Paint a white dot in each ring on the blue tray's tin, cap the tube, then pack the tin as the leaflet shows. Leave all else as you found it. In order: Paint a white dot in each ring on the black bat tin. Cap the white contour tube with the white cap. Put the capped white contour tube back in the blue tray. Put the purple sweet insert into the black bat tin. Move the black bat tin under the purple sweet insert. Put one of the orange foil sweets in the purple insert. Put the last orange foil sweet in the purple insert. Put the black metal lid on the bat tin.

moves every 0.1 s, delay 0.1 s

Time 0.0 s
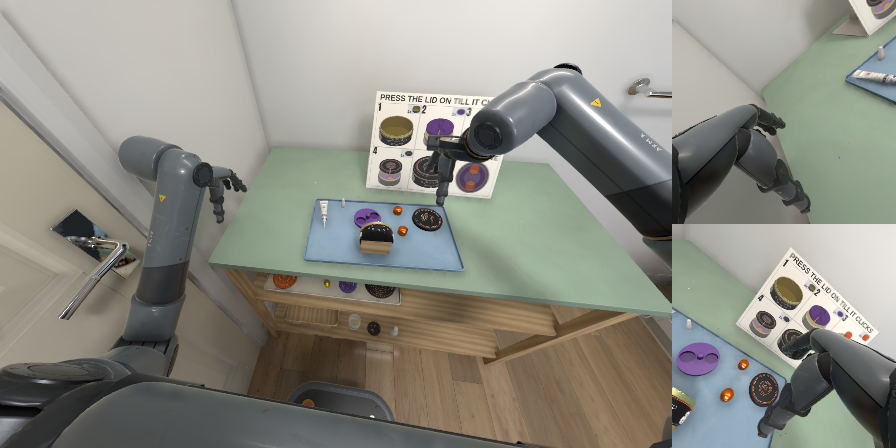C549 R559584354500600500514500599096t517487622i529606624m506607625r482607621e616562269 L429604359501600500487501401096t517513622i529394623m506393625r482393621e414614268

hold
R500497500 L500497500
R500491500e500491500 L500491500e500491500
R500483500e500482500 L500483500e500482499
R500476499e500477500 L500477499e500478500
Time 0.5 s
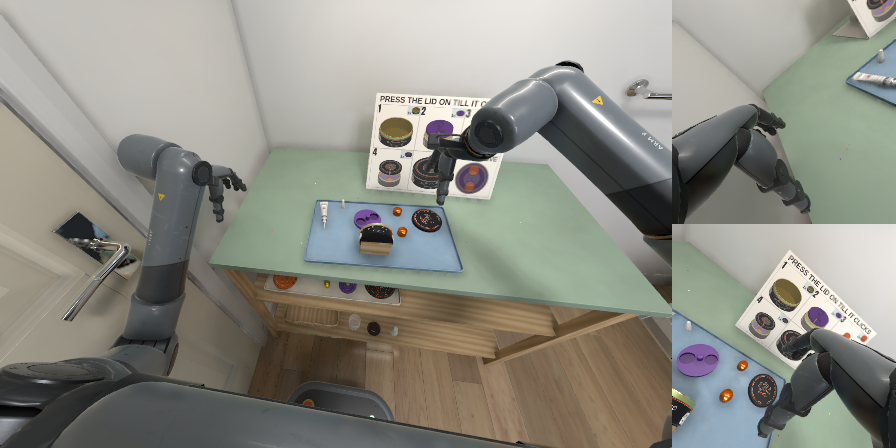C549 R559584354500600500514500599096t517487622i529606624m506607625r482607621e616563269 L429603359501600500487501401096t517513622i529394624m506393625r482393621e414615268

R500475499e500478501 L500475499e500478502
R500476500e500478501 L500475500e500478503
R500479500e500479500 L500479500e500479501
R500500500 L500500500
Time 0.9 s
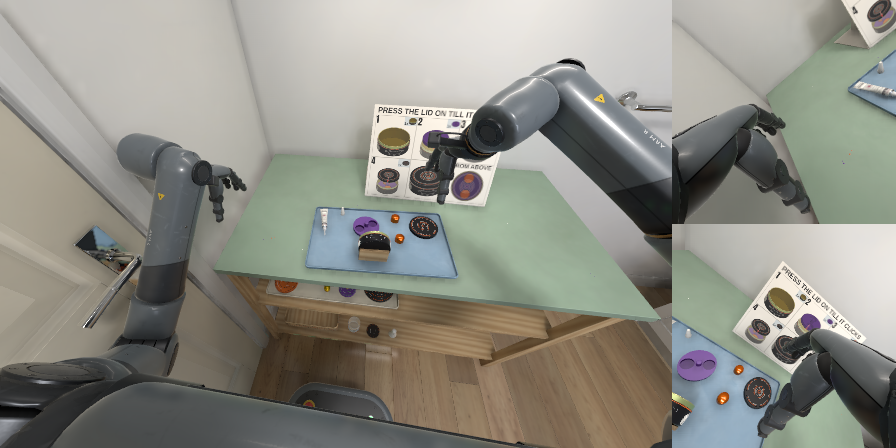C549 R559583354500600500514500599096t517487622i529606623m506607625r482607621e616561269 L429603359501600500487500401096t517513622i529394623m506393625r482393621e414614269

hold
hold
hold
hold
B500500499
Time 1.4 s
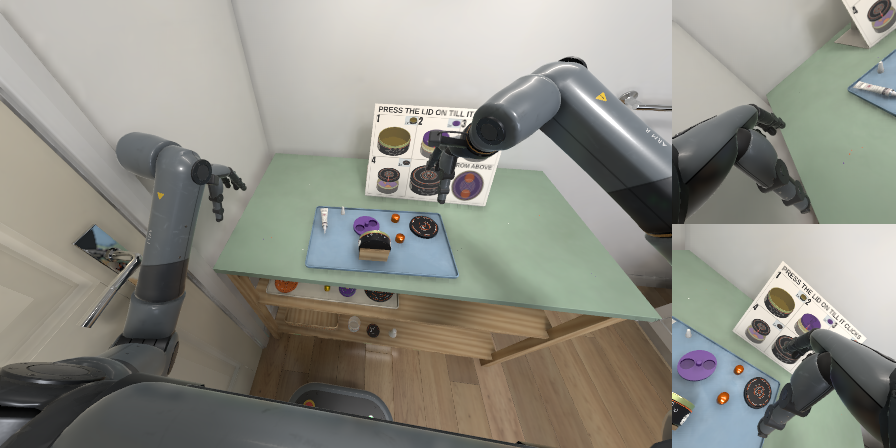C549 R559583354500600500514500599096t517487622i529606623m506607625r482607621e616561269 L429602359501600500487501401096t517513622i529394623m506393625r482393621e414614269

B500500495
B500500488
B500500480
B500500473
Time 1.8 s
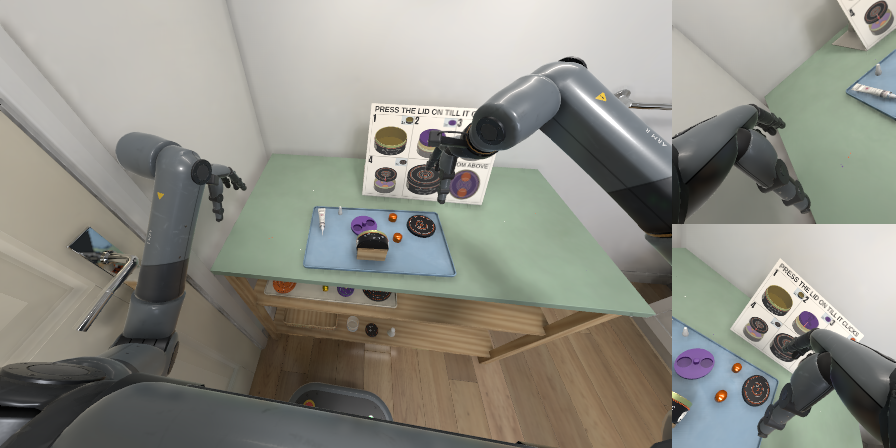C549 R559583354500600500514500599096t517487622i529606623m506607625r482607621e616561270 L429602359501600500487501401096t517513622i529394623m506393625r482393621e414614268

L502499500 B500500467
B500500461
R501500499 L501500500 B500500456
B500500450
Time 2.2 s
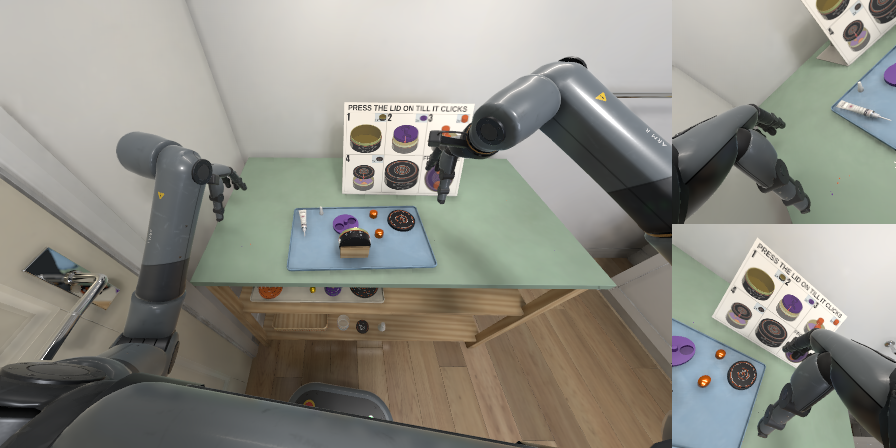C549 R559583354500600500514500599096t517487622i529606623m506607625r482607621e616561269 L430602359501600500487501401096t517513622i529394623m506393625r482393621e414614269

B500500445
R501499500 B500500440
L501499500 B500500436
B500500431
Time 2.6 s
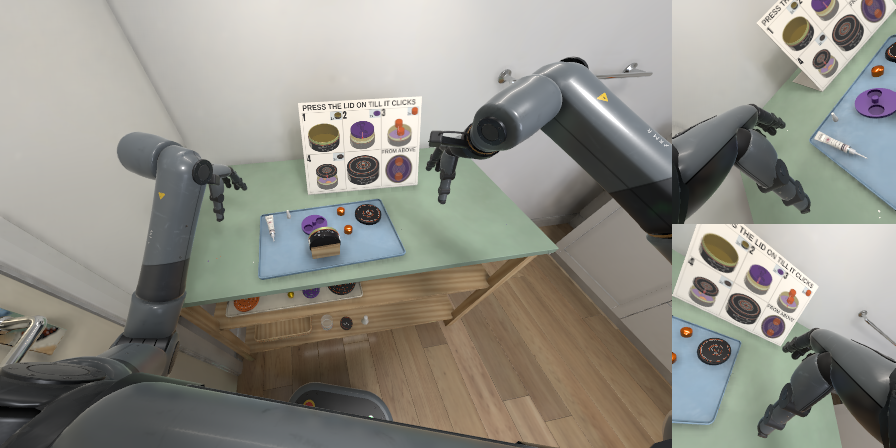C549 R559583354500600500514500599096t517487622i529606623m506607625r482607621e616561269 L430602359501600500487500401096t517513622i529394623m506393625r482393621e414614269

B500500428
B500500424
R500500499 L500500500 B500500421
L500500500500501500500 B500500419
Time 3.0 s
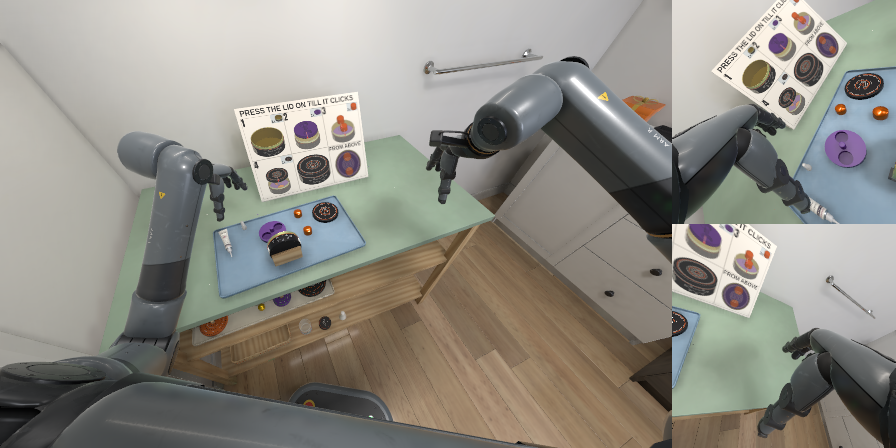C549 R559583354500600500514500599096t517487622i529606623m506607625r482607621e614561272 L430602359501600500487500401096t517513622i529394623m506393625r482393621e413614267

B500500417
B500500416
B500500415
B500500417
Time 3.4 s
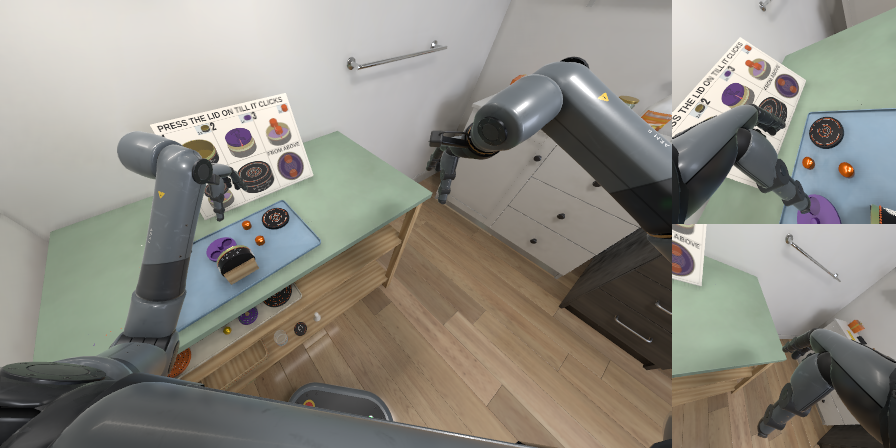C549 R559583354500600500514500599096t517487622i529606623m506607625r482607621e614561272 L430602359501600500486500401096t517513622i529394623m506393625r482393621e412614266

B500500418
B500500419
B500500419
B500500422
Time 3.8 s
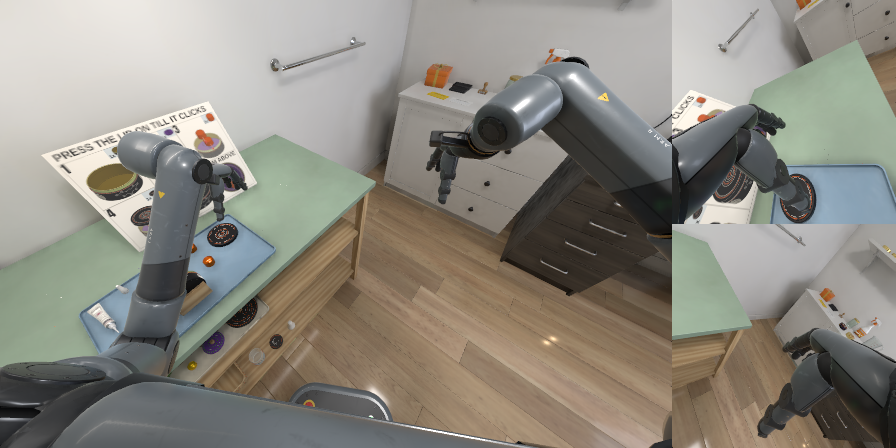C549 R559583354500600500514500599096t517487622i529606623m506607625r482607621e616561269 L430602359501600500486500401096t517513622i529394623m506393625r482393621e414614269

B500500426
B500500429
B500500432
B500500436
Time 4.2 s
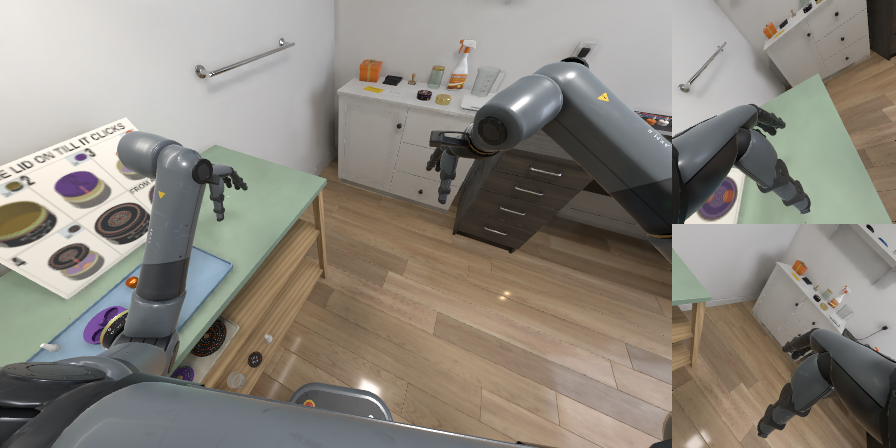C549 R559583354500600500514500599096t517487622i529606623m506607625r482607621e615561272 L430602359501600500486500401096t517513622i529394623m506393625r482393621e413614267

B500500442
B500500448
B500500453
L499500499 B500500459
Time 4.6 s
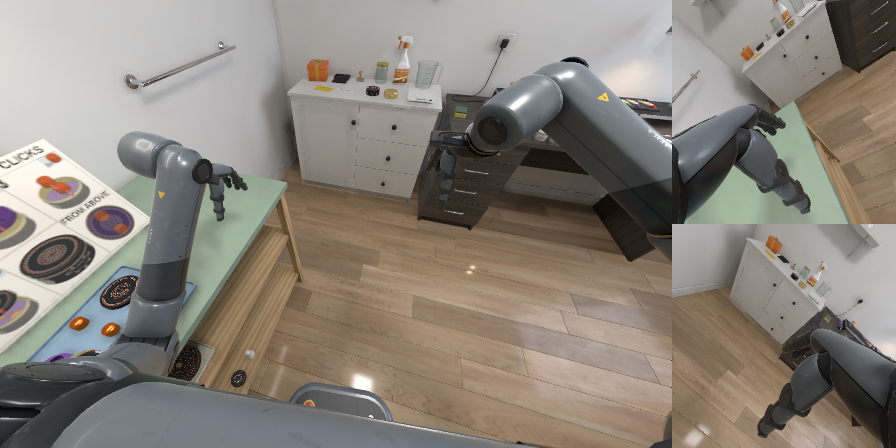C549 R559583354500600500514500599096t517487622i529606623m506607625r482607621e615561271 L430602359501600500486500401096t517513622i529394623m506393625r482393621e413614268

R499500500 B500500465
B500500472
L499500500 B500500479
R499499500 L499500500500499500500 B500500485
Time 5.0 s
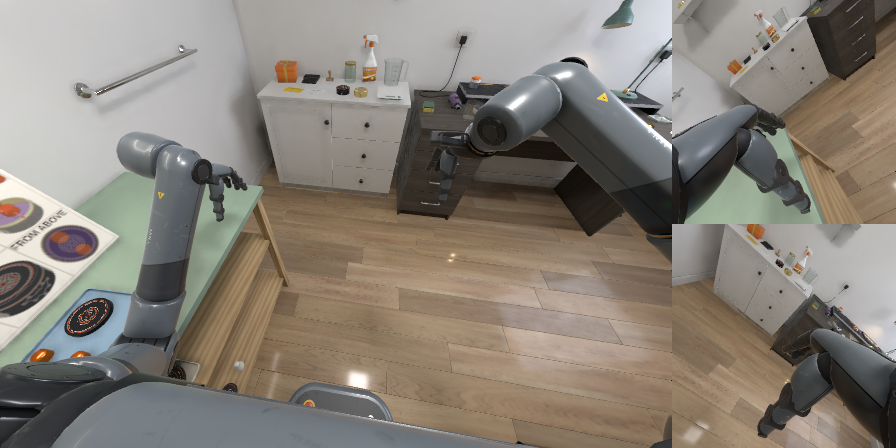C549 R559583354500600500514500599096t517487622i529606623m506607625r482607621e615561270 L430602359500600500486500401096t517513622i529394623m506393625r482393621e413614269

R498499501 L498500499 B500500491
B502500497
B511500500
B524500501
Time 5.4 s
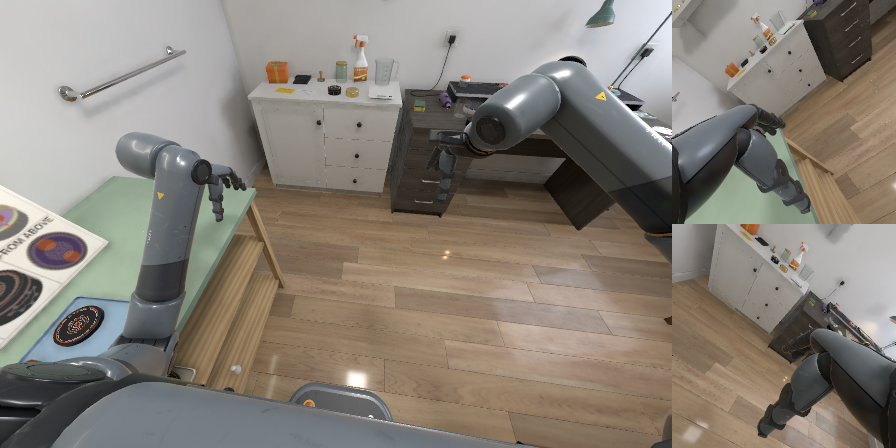C549 R559582354500600500514500599096t517487622i529606623m506607625r482607621e616561269 L429602359500600500487501401096t517513622i529394623m506393625r482393621e414614269

L501502504 B537500501
B547500501
B555500500
B558500500
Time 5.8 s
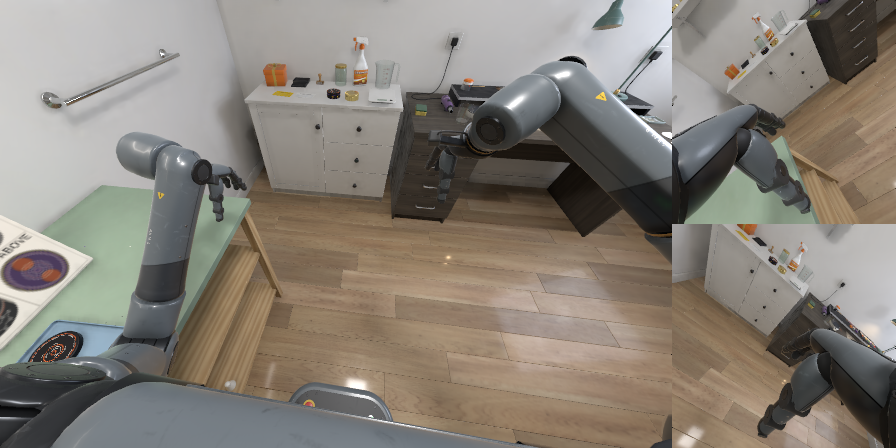C549 R559582354500600500514500599096t517487622i529606623m506607625r482607621e615561266 L429602359500600500487501401096t517513622i529394623m506393625r482393621e414614266

B559500500
B556500500
B548500500
B538500500
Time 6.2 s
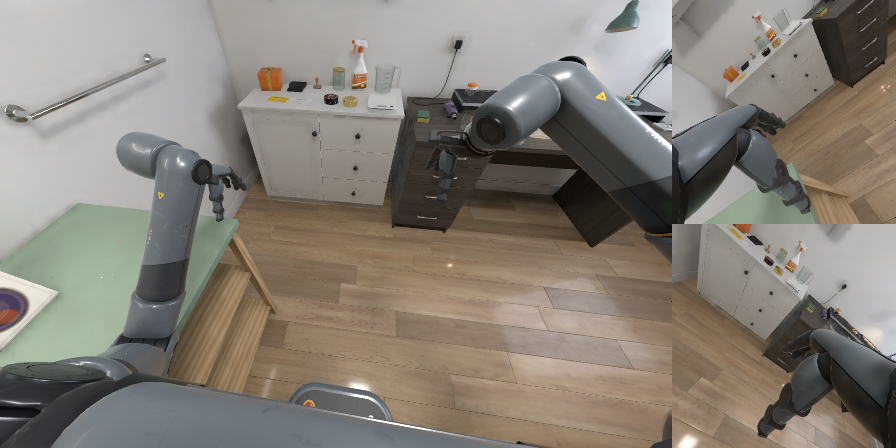C549 R559583354500600500514500599096t517487622i529606623m506607625r482607621e615561266 L429602358500600500487500401096t517513622i529394623m506393625r482393621e414614266

B526500500
B512500500
B502500503
B499500507
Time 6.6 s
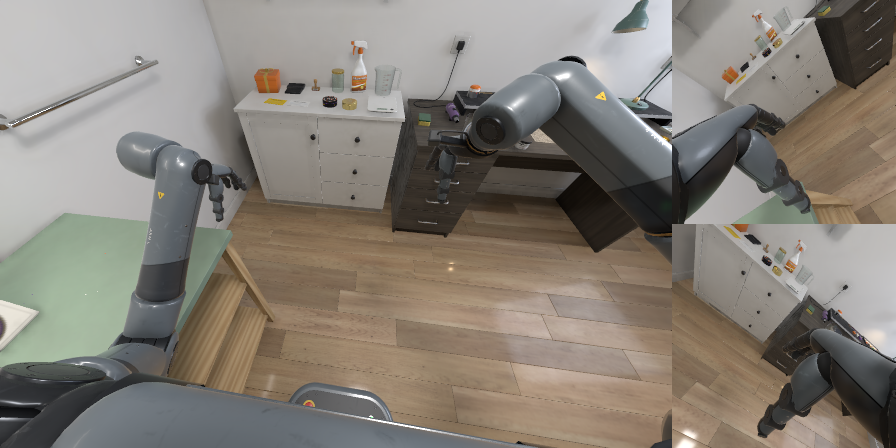C549 R558583354500600500514500599096t517487622i529606623m506607625r482607621e615561268 L429603358500600500487500401096t517513622i529394623m506393625r482393621e414613268

R500499498 B500500514
B500500520
R499501502 B500500527
L499500499 B500500532
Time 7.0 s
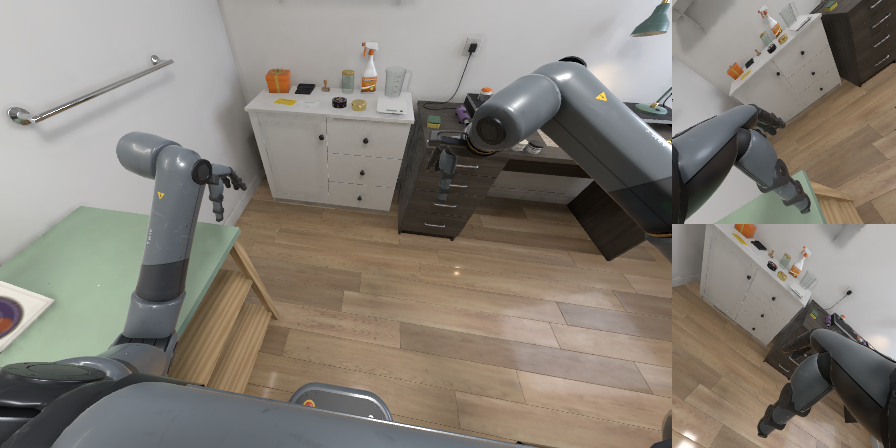C549 R558583354500600500514500599096t517487622i529606623m506607625r482607621e615561269 L429602358500600500487500401096t517513622i529394623m506393625r482393621e414614269

R499499499 B500500537
L499500499 B500500542
B500500547
R499500501 B500500552
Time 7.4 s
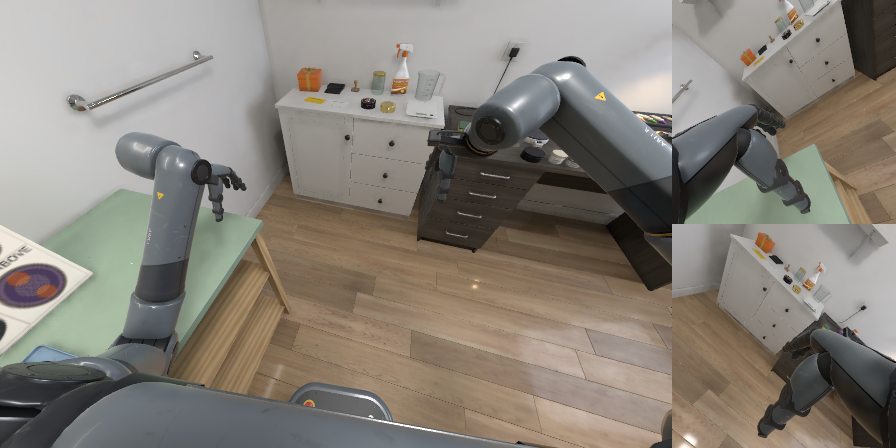C549 R558583354500600500514500599096t517487622i529606623m506607625r482607621e616561267 L429602358500600500487500401096t517513622i529394623m506393625r482393621e415614271

L499500500 B500500556
B500500561
L499499499 B500500565
B500500570
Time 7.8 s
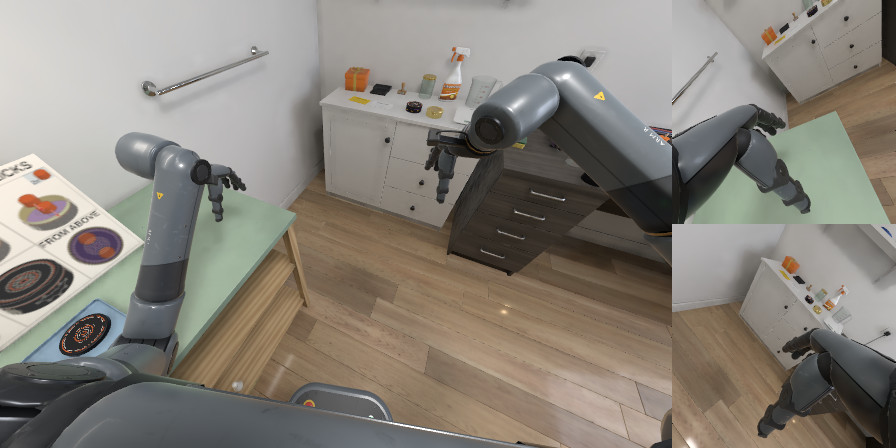C549 R558583354500600500514500599096t517487622i529606623m506607625r482607621e617561267 L429602358500600500487500401096t517513622i529394623m506393625r482393621e415614271

R499500500 B500500573
B500500575
B500500578
B500500580
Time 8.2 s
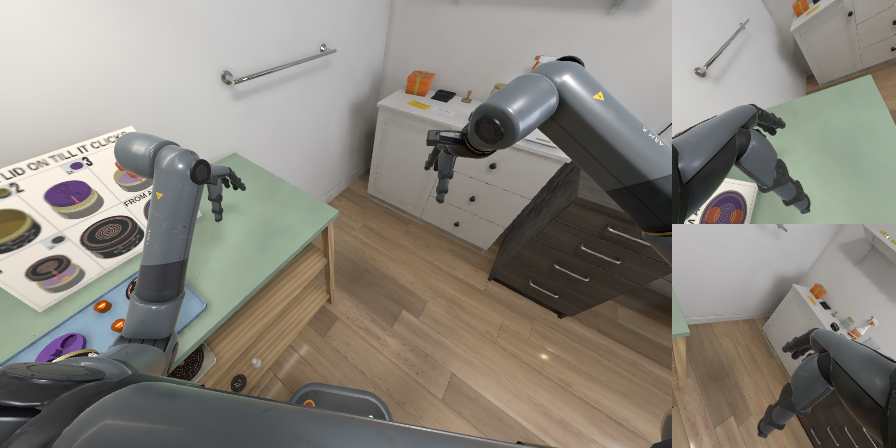C549 R558583354500600500514500599096t517487622i529606623m506607625r482607621e617561266 L429602358500600500487500401096t517513622i529394623m506393625r482393621e415614271

B500500582
B500500584
L499500499 B500500585
B500500585
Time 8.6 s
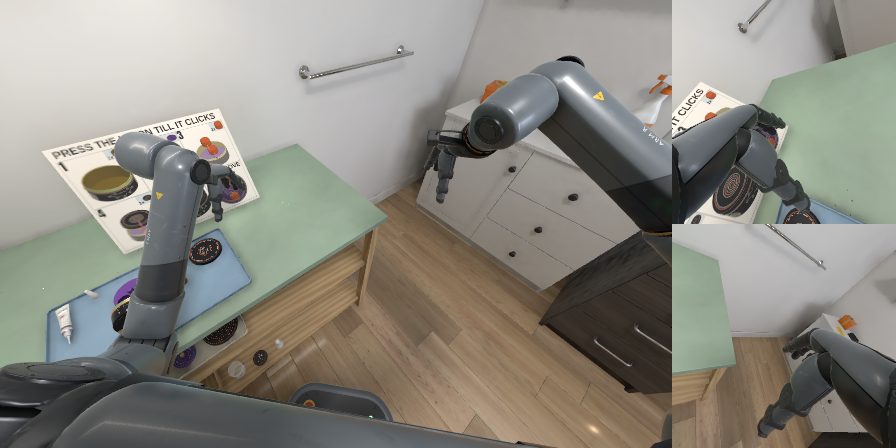C549 R558583354500600500514500599096t517487622i529606623m506607625r482607621e617561266 L429602358500600500487500401096t517513622i529394623m506393625r482393621e416614271

B500500586
B500500585
L500500500 B500500584
B500500583
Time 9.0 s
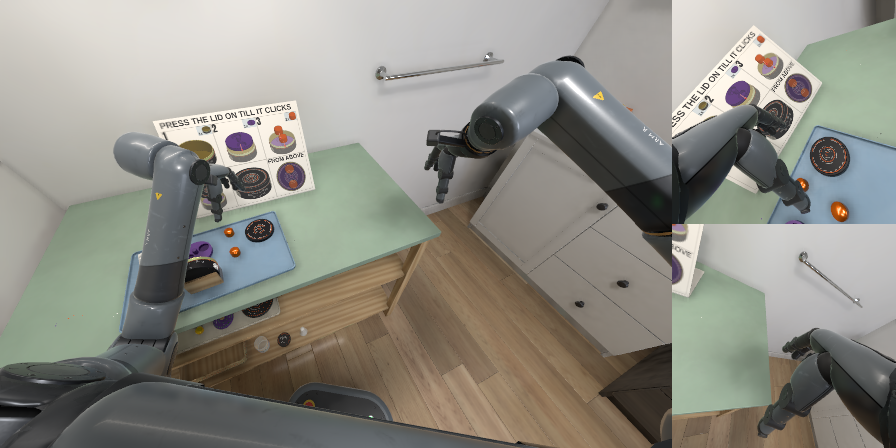C549 R558583354500600500514500599096t517487622i529606623m506607625r482607621e617561266 L429602358501600500487500401096t517513622i529394623m506393625r482393621e415614271

B500500582
B500500579
B500500575
B500500574
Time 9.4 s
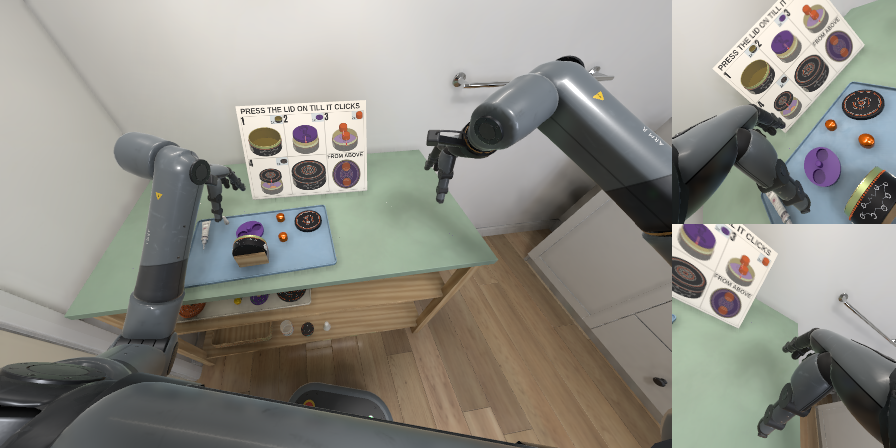C549 R558583354500600500514500599096t517487622i529606623m506607625r482607621e615561270 L429602358501600500487500401096t517513622i529394623m506393625r482393621e414614269

B500500571
B500500566
B500500562
L501499500 B500500558
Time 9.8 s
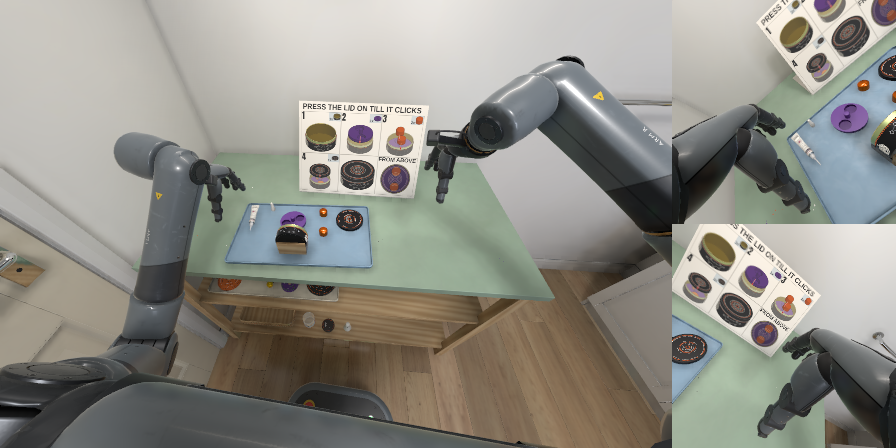C549 R558583354500600500514500599096t517487622i529606623m506607625r482607621e617561267 L429602358501600500487500401096t517513622i529394623m506393625r482393621e415614271

R501500499 B500500554
L501500500 B500500549
B500500544
B500500538
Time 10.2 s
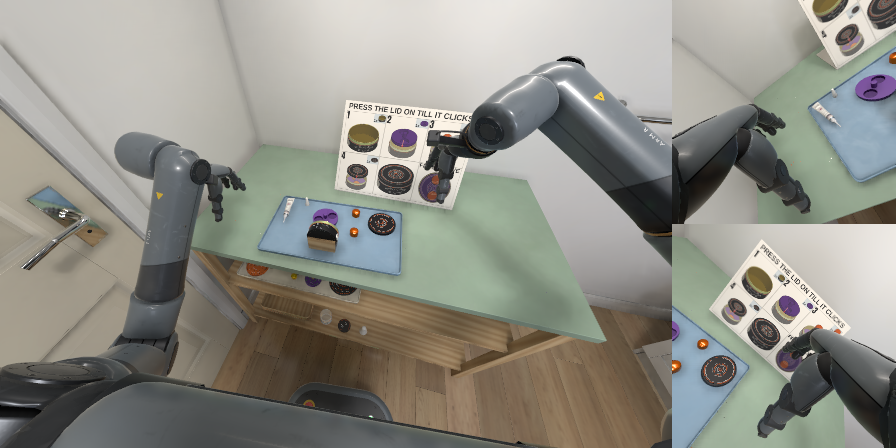C549 R558583354500600500514500599096t517487622i529606623m506607625r482607621e616561267 L429602358501600500487500401096t517513622i529394623m506393625r482393621e415614270

R501500500 B500500532
B500500527
B500500522
R501500499 L501500500 B500500515
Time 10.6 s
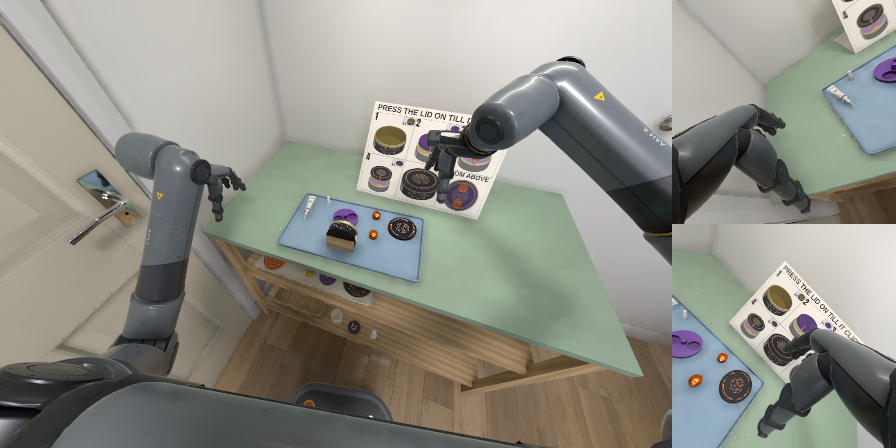C549 R558583354500600500514500599096t517487622i529606623m506607625r482607621e616561268 L429602358501600500487500401096t517513622i529394623m506393625r482393621e414614270

L501500501 B500500509
hold
L501499500
hold
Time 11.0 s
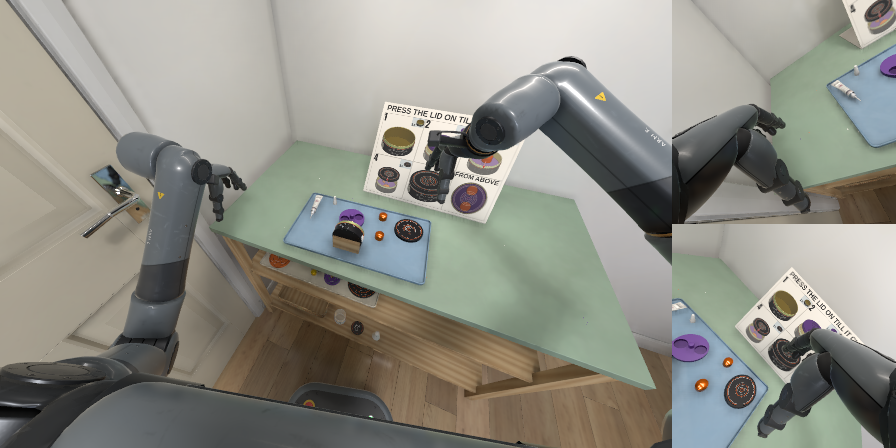C549 R558583354500600500514500599096t517487622i529606623m506607625r482607621e616561269 L429602359501600500487500401096t517513622i529394623m506393625r482393621e414614269

hold
hold
R500497500 L500497500
R500491500e500491500 L500491500e500491500
R500483500e500482500 L500483500e500482499
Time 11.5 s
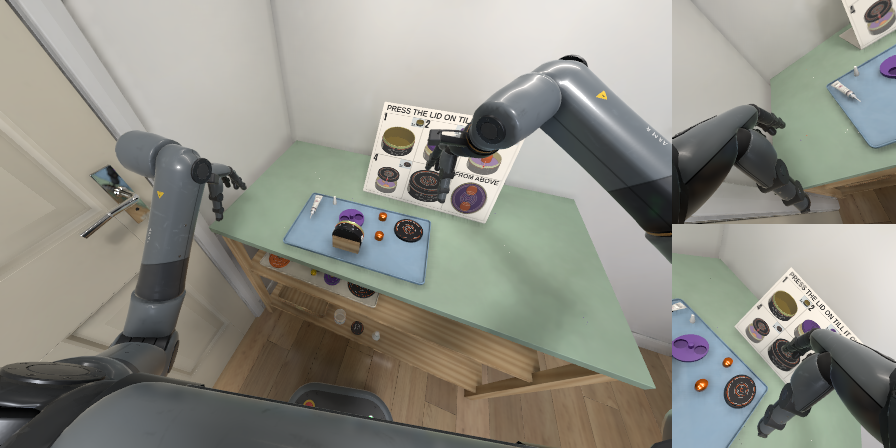C549 R558582354500600500514500599096t517487622i529606623m506607625r482607621e616561269 L429602359500600500487500401096t517513622i529394623m506393625r482393621e414614269

R500478499e500478500 L500478499e500478500
R500478499e500479500 L500479499e500480500
R500482500e500481500 L500482500e500481499
R499491501e500489500 L499491500e500488498
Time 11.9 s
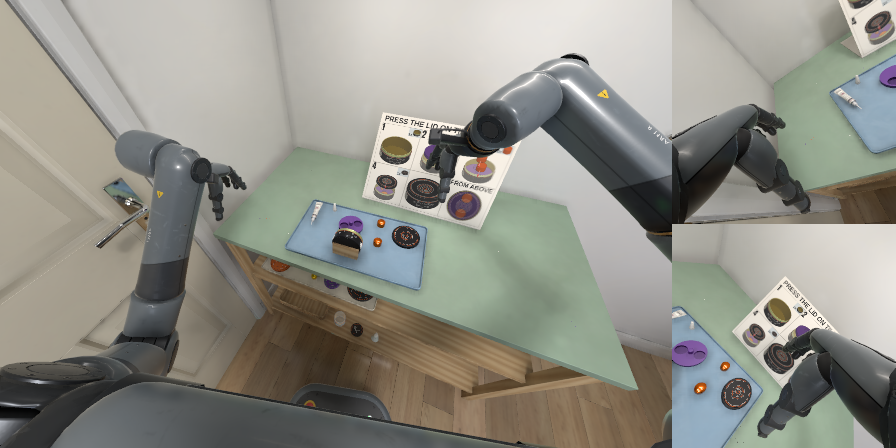C549 R559582354500600500514500599096t517487622i529606623m506607625r482607621e616562270 L429601359501600500487500401096t517513622i529394623m506393625r482393621e414614270

hold
L500500500
hold
hold
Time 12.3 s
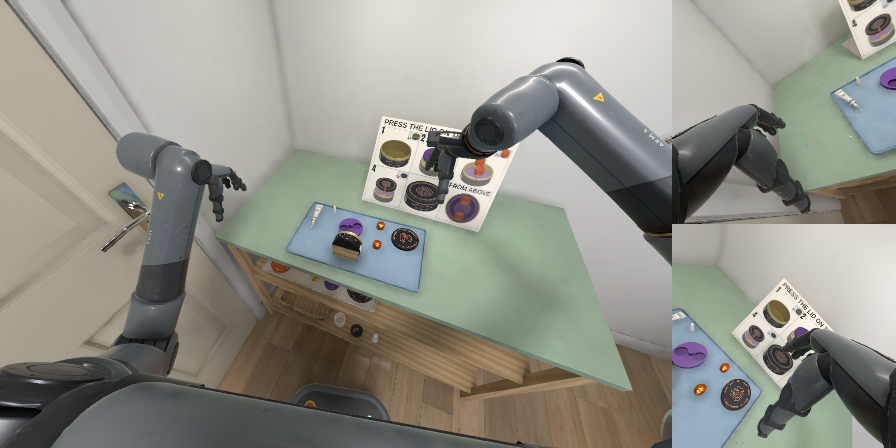C549 R558583354500600500514500599096t517487622i529606623m506607625r482607621e616561269 L429602359500600500487500401096t517513622i529394623m506393625r482393621e414614269

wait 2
Lr501513502
Lr504545493
Lr505561469
Lr503550451
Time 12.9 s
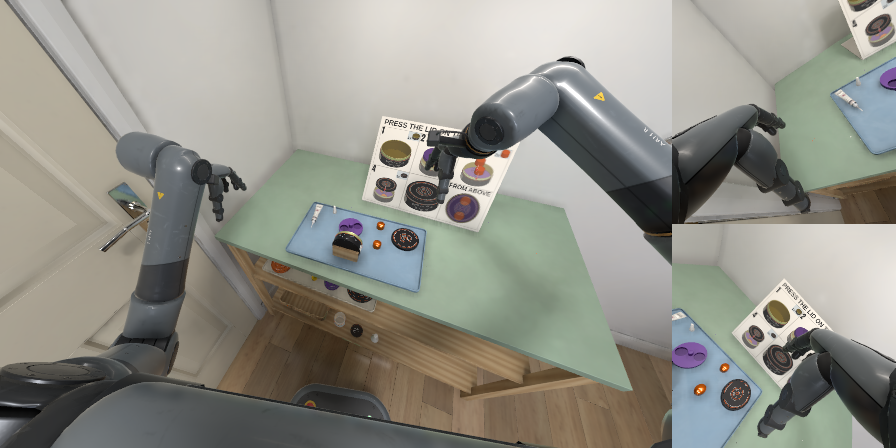C549 R558583354500600500514500599096t517487622i529606623m506607625r482607621e616561269 L429602359500600500487500401096t517513622i529394623m506393625r485423620e414614269

Lr501524454
hold
hold
Lr500500496
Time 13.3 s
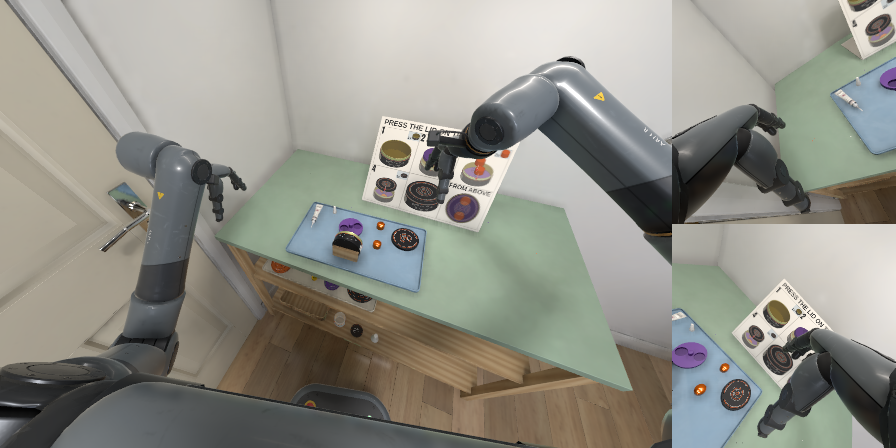C549 R558583354500600500514500599096t517487622i529606623m506607625r482607621e616561269 L429602359500600500487500401096t517513622i529394623m506393625r487460569e414614269

Lr500500498
Rr501487501
Rr503461495
Rr505439469
Rr504448452
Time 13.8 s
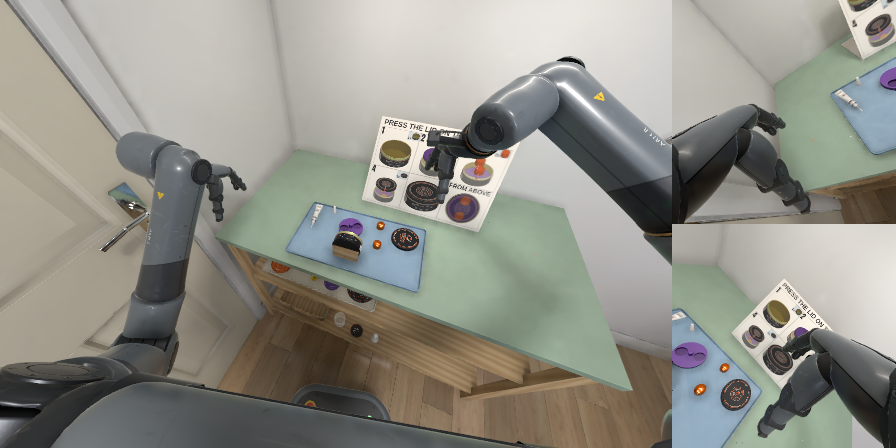C549 R558583354500600500514500599096t517487622i529606623m506607625r483592622e616561269 L429602359500600500487500401096t517513622i529394623m506393625r487460567e414614269

Rr501473452
hold
Rr500500491
Rt500501500i500499500m500499500r500500497 Lt500499500i500501500m500501500
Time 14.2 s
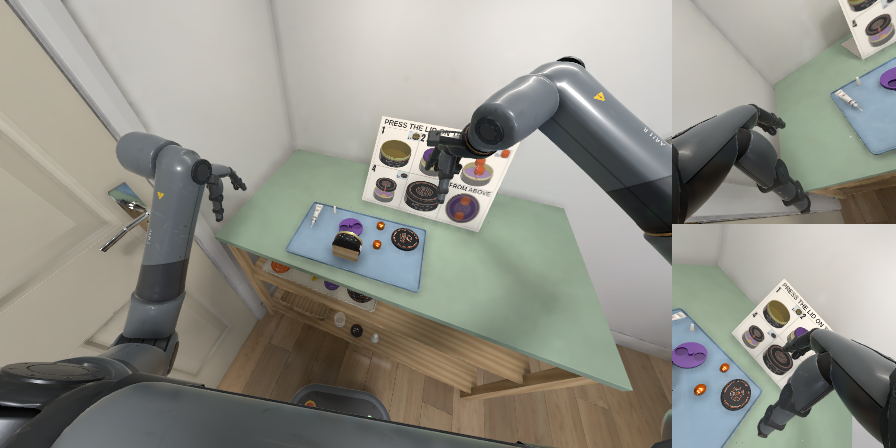C549 R558583354500600500514500599096t517487622i529606623m506607625r487540570e616561269 L429602359500600500487500401096t517513622i529394623m506393625r487460567e414614269

Rt500506502i499494501m500493500 L501487503t500494502i499506501m500507500
Rt500512502i499489501m500488500 L502471508500501500500t500488502i499511501m500512500
Rt500514502i499486501m500488500 L509475513500495500500t500486502i499514501m500512500
Rt500511500i499488500m500488500 L520492515500486500500t500489500i499512500m500512500
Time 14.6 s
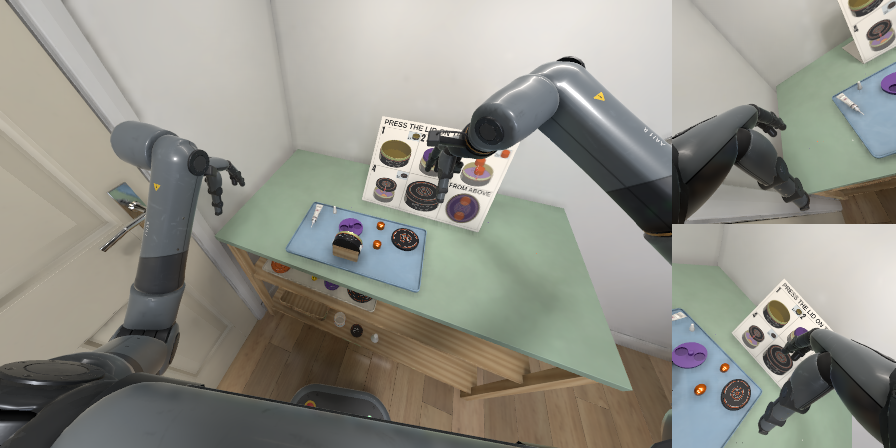C549 R558583354500600500514500599091t517493624i528600625m506601625r487540567e616561270 L430596360500600500486500401091t517508624i528400625m506399625r487460567e414611274

R501500500t500509499i499490500m500489500 L528508517500478500500t500491499i499512500m500512500
Rt500507499i500496500m500495500 L532517517500473500500t500491499i499511500m500512500
Ri500497500m500495500 L533522517500471500500t500488500i499512500m500512500
Rt500504500i500497500m500498500 L534522518500471500500t500488500i500505500m500510500
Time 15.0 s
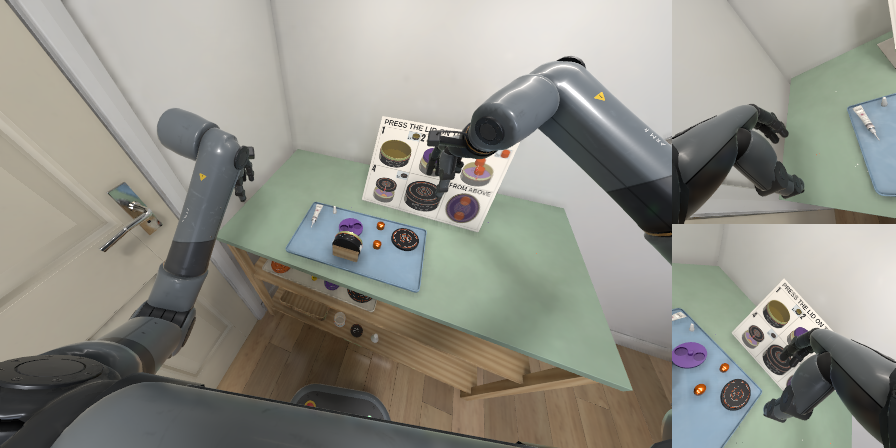C549 R558583354500600500514500599064t517506623i527586625m506587625r487540567e616561269 L441597367501600500517500401062t517494623i527416625m506415625r487460567e420610281

Rt500501500i500499500m500499500 L534522518500471501500t500496500i500505500m500505500
Rm500499500 L534522518499471501500t500497500i500503500m500504500
L535522518500471500500t500497500
L534522517500471500500m500503500
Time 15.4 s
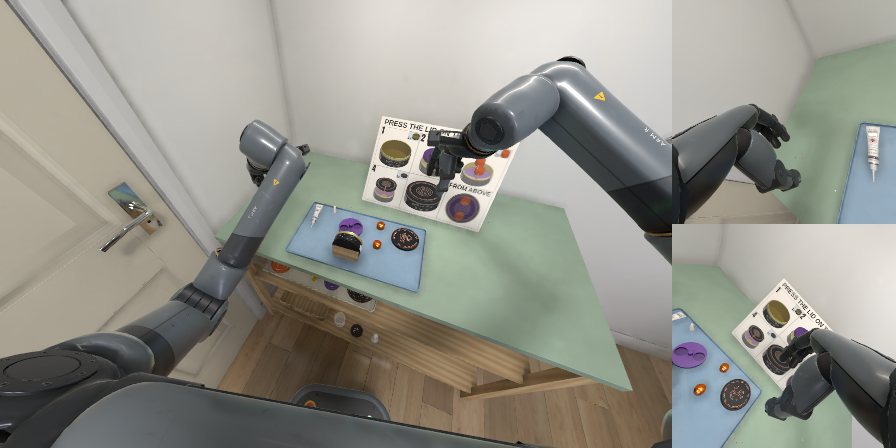C549 R558583354500600500514500599060t517509623i527585625m506586625r487540567e616561269 L456607375500600500558500419045t517485624i526424625m506424625r487460567e434609289

L534522517500471500500t500501500m500501500
L534522518500471500500t500499500m500499500
L535522518500470500500m500499500
L535522517500471500500e542463522
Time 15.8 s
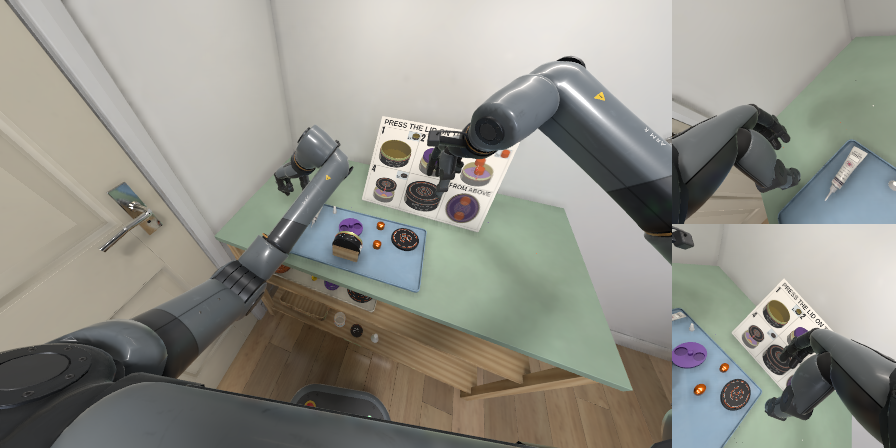C549 R558583354500600500514500599060t517509623i527585625m506585625r487540567e616561269 L471617383500600500588500452041t517483624i526425625m506426625r487460567e453602297

L524515511500480501500e527469516
L508506504500492500500
L499501500
R498499499
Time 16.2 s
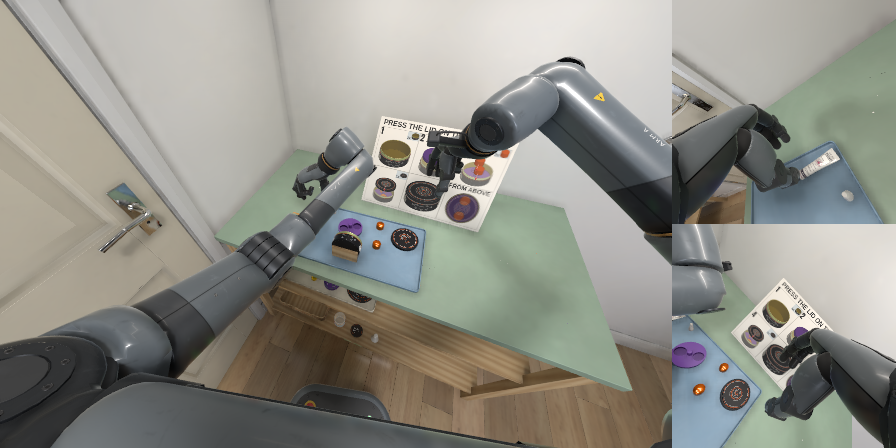C549 R558583354500600500514500599060t517509623i527585625m506585625r487540567e615561269 L481623388500600500598500480040t517482624i526425625m506425625r487460567e465590304

hold
hold
hold
R501500500 L500500500
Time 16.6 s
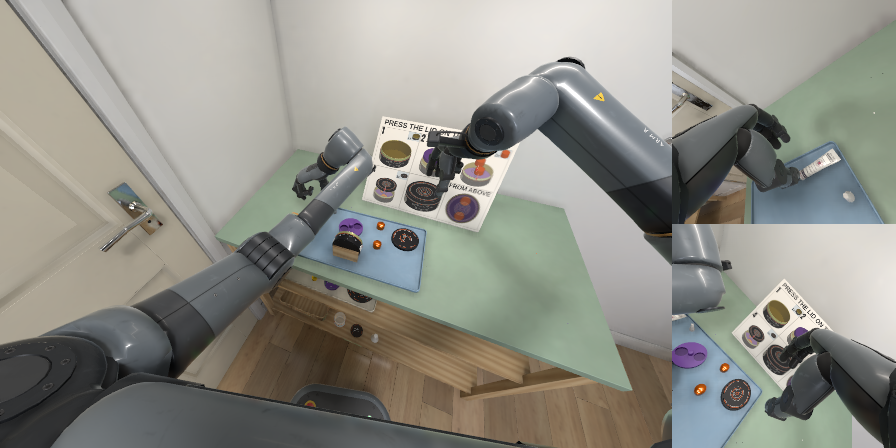C549 R558583354500600500514500599060t517509623i527585625m506585625r487540567e615561269 L481623388500600500598500480040t517482624i526425625m506425625r487460567e465591303

hold
R501500499 L501500500
R500500500 L500500500
R500500500 L500500500
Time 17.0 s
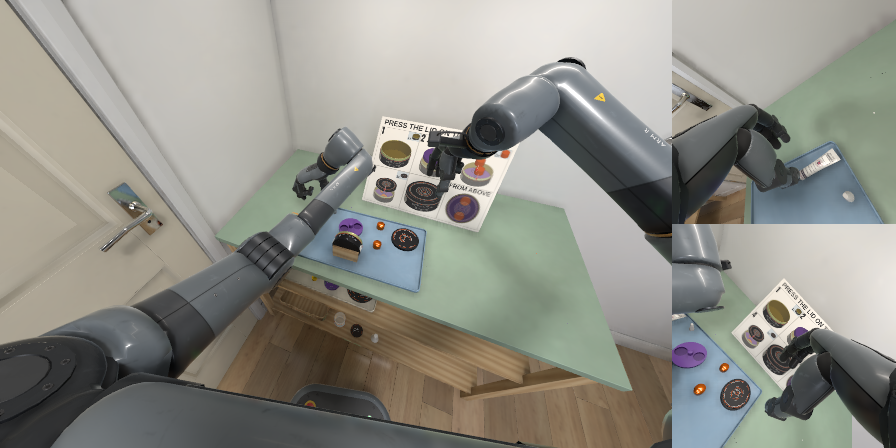C549 R559583354500600500514500599060t517509623i527585625m506585625r487540567e616561269 L481623388500600500598500480040t517482624i526425625m506425625r487460567e465591304

L500502500t500496500i500504500m500504500
L500506500t500495500i499505500m500505500
L500513500m500505500
L500523500t500496499m500502499
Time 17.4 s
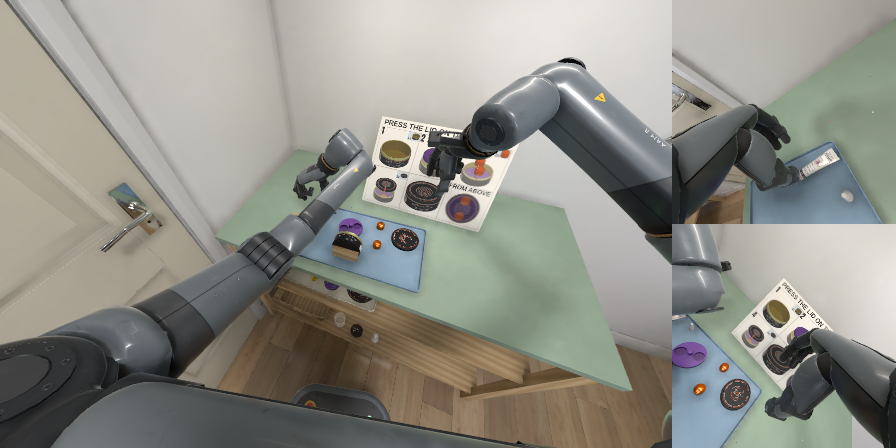C549 R559583354500600500514500599060t517509623i527585625m506585625r487540567e616561269 L481625389500600500598500480033t517478624i526429625m506429625r487460567e465591303

L501530501500499500500t500501500i500501500m500501500
L501534501t500498500i500502500m500502500
L501532501t500493499i500505499m500504499r500500498
L501524500t500499500i500499500m500499500r500500499
